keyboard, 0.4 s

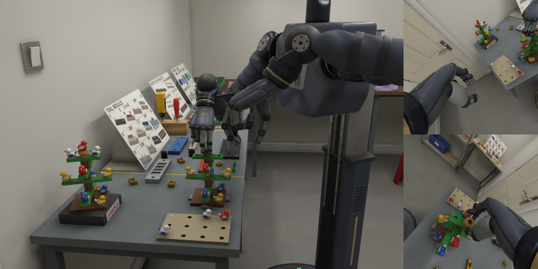R 7 391 1047, -2 100 -2, -16 -2 -99, 20, tips 14 30 124, 24 65 125, 5 65 125, -10 43 56, -22 42 50. L 92 242 707, 0 100 1, 98 0 -18, 28, tips 15 -25 124, 23 -68 126, 6 -69 126, -10 -40 66, -21 -39 59. Base. Camera 1374, -1 31 95, 100 3 0

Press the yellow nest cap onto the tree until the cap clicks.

R> f7 x15 thumb 2 1 0 index 0 1 1
